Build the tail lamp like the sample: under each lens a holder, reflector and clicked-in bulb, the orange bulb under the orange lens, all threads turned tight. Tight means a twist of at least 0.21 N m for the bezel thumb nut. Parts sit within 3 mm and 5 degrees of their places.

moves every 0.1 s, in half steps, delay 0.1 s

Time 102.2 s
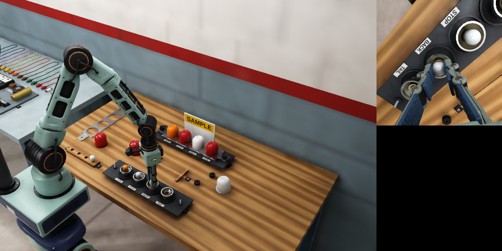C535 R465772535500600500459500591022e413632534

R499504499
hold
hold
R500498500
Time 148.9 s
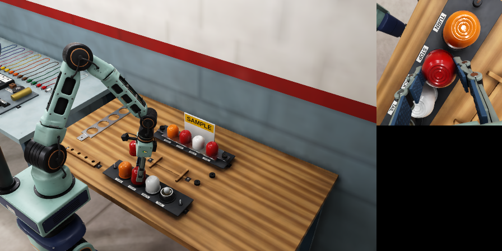C535 R450772547479598496484500599057e409636545

R500506500
R500506500499500499500
R500504500500500497500
R500502500500500494500
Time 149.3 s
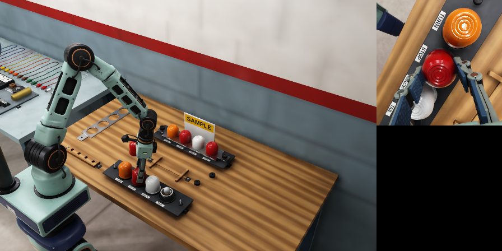C535 R450773547480598497484500599057e410636546

R499502499502500490500
R497502500502500490500
R500502500500500492500
R500504500
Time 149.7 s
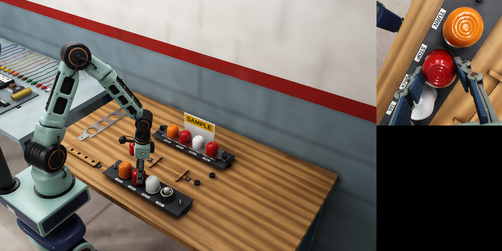C535 R450774547487599498484500599057e407634544

R500504500
R500500500
hold
hold
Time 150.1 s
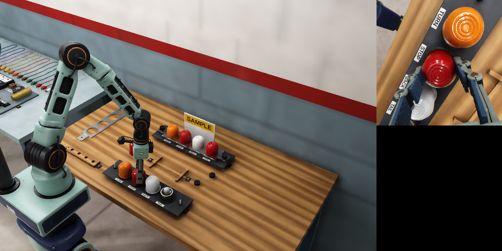C535 R449774547488599498484500599057e406634544

hold
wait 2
R501502499501500499500
hold
hold
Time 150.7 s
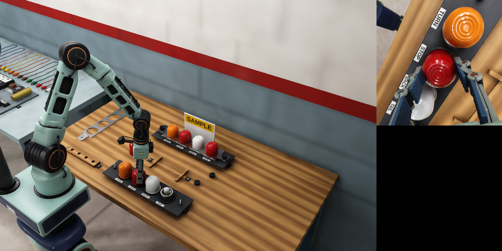C535 R449774547488599498484500599057e407634544

hold
R500500500500500500500
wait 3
R500500500500500500513
hold
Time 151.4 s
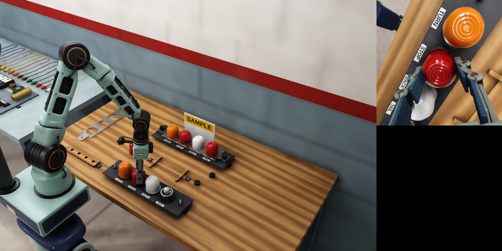C535 R449774547488599499484499599057e407634543

hold
hold
R500490500
R501468501497500500500
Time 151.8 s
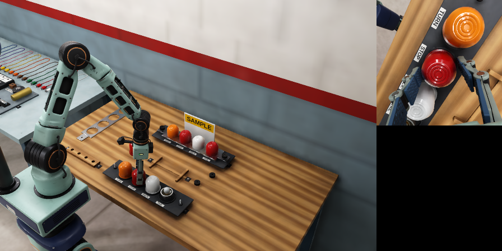C535 R449774547488599499484499599070e407634543

R501444507497500500512
R499426517499500499500
R494424535500500497500
R485446564502500496500
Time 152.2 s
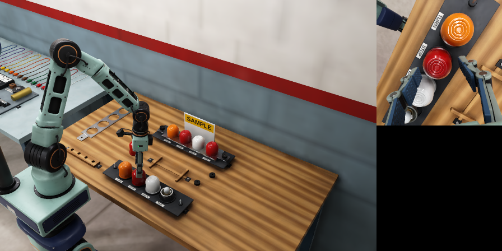C535 R450763549489599498484501599080e399629538

R482472588500500494500
R480492595499500496500
R479502599500500497500
R479512596502500496500
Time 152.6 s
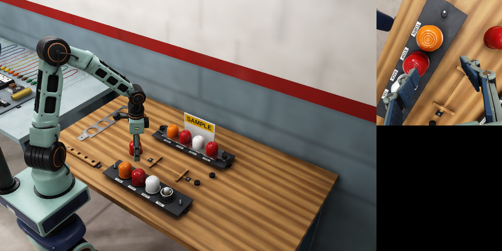C535 R445755568493600497484501599082e391628541

R480518595503500495500
R480522595503500495500
R480528592503500495500
R483532580502500496500e486534553
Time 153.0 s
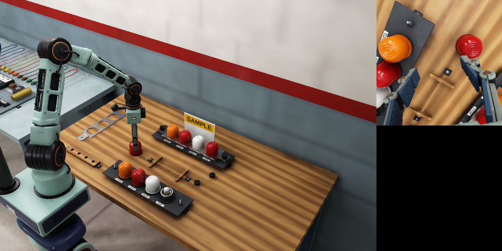C535 R441759590497600498484501599082e388634552

R486532569502500496500
R490532549
R493528528503500497500
R498516513
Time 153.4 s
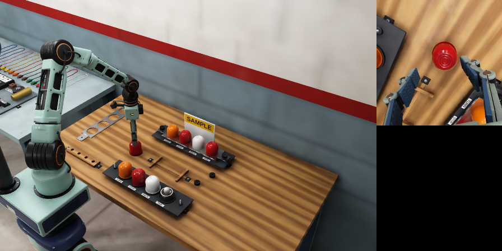C535 R438766602499600498484502599082e387640560

hold
hold
hold
hold
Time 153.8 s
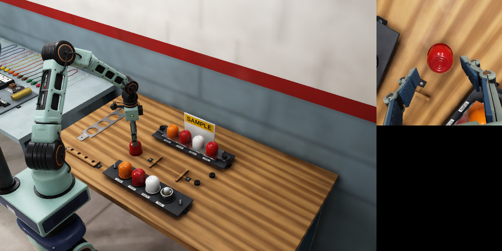C535 R438768604500600499484501599082e387641561

R499516501
R500534503
R500546503
R500546500
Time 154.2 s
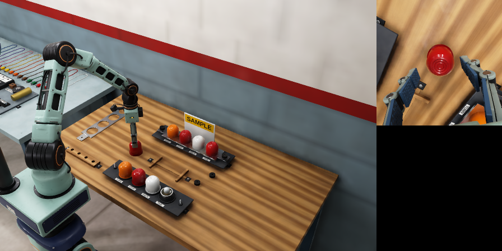C535 R438771604500600499484501599082e388643563

R499538499
R499530499
R501516501
R500506500
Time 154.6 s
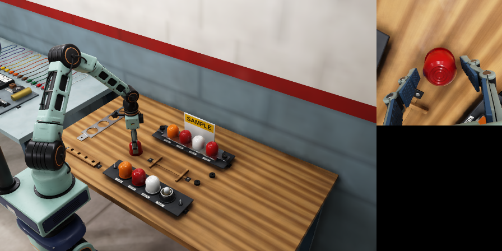C535 R438781604500600499484501599082e390647567

hold
R500500500500500500467
hold
hold
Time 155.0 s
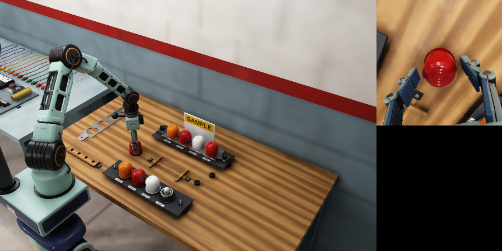C535 R438781604500600499484501599080e390647567

hold
hold
hold
hold
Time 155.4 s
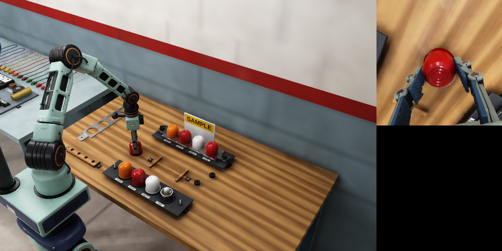C535 R438781604500600499484501599058e390647567

hold
R502474496501500501500
R508448488500500503500
R519434464498500504500
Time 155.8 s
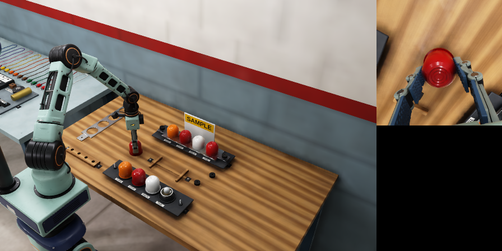C535 R438779604500600500484500599058e390646566

R532434445500500506500
R540442430498500507500
R547452421498500507500
R547462418498500507500e523480463
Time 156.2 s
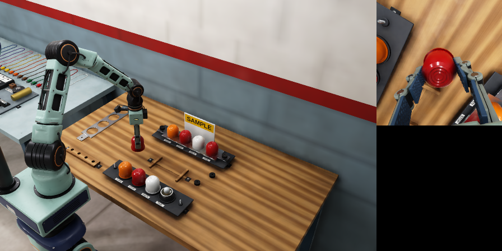C535 R444765593496600500484500599058e392637556

R549468419497500505500
R549472416497500505500
R550476412498500507500
R551480412498500507500
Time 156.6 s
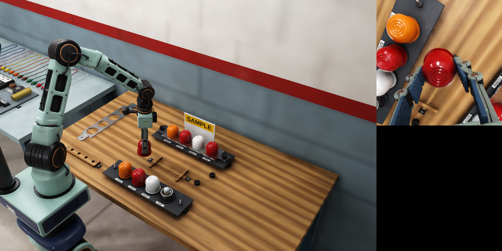C535 R455757575491600498484500599058e398633548

R550482415498500504500
R550486412498500504500
R550490412497500505500
R550494412497500505500
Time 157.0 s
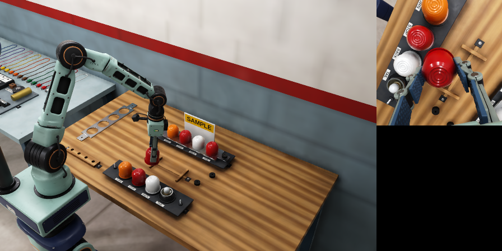C535 R466753555487599498484500599058e406632541

R550496415498500507500
R552502411e551520492
R549512414498500504500
R538526431498500504500
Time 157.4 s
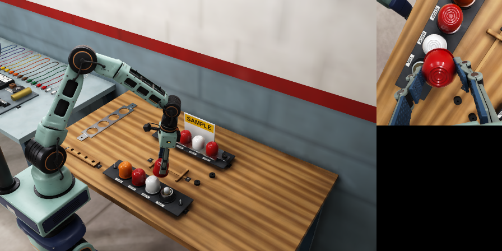C535 R477753536482598497484500599058e417636539

R530538449498500504500
R516544475
R505538493
R499522501
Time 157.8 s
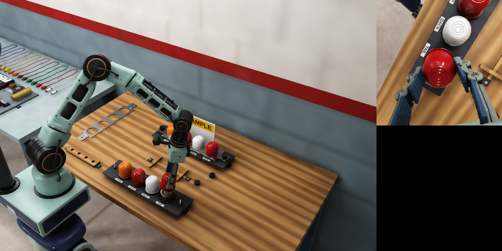C535 R484760524478598497484500599058e428642538

hold
hold
hold
R499504499
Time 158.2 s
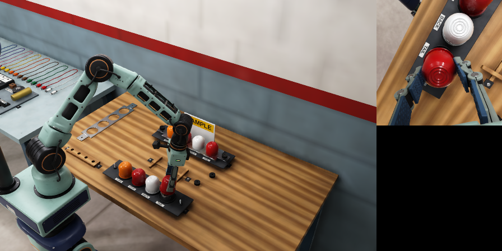C535 R484763524479598497484500599058e428643538

R499508499
R500510500
R500510500
R497510500
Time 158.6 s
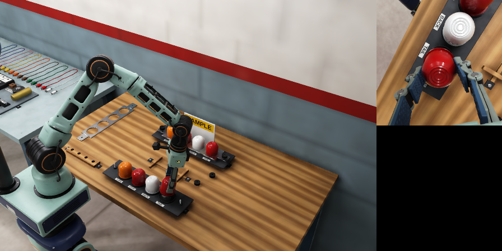C535 R483765524479598496484500599058e429644539

R494510500
R494510500
R494510500
R496510498
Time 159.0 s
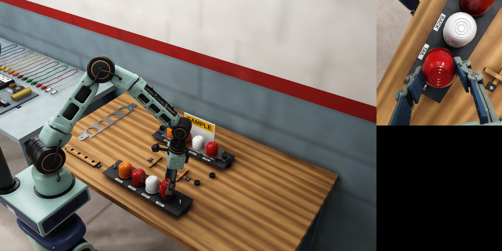C535 R483767524479598496484500599058e430644539

R497510500500500497500
R494512500500500494500
R492514500502500490500
R496512498502500485500
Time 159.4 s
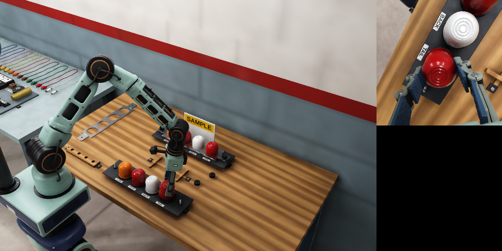C535 R482770524483598497484500599058e429644539

R496510498502500485500
hold
R500502500500500497500
R500500500
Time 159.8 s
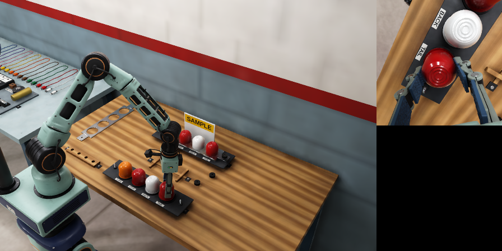C535 R481771524491600499484500599058e426640537

hold
hold
hold
R500502500500500503500
R500506500
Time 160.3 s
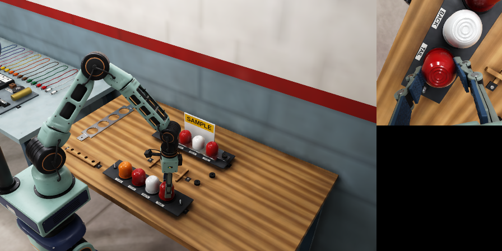C535 R481771524491600499484500599058e426640537

R503508500500500503500
R503506500
R500504500
R500504500
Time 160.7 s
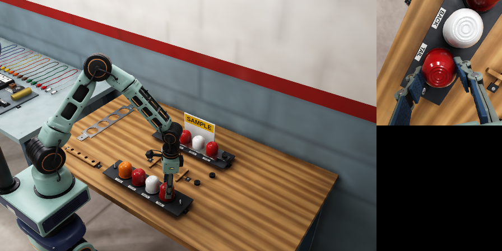C535 R481773524489599498484500599058e427642538

R500504500500500497500
R500502500502500493500
R500500500500500500500
hold
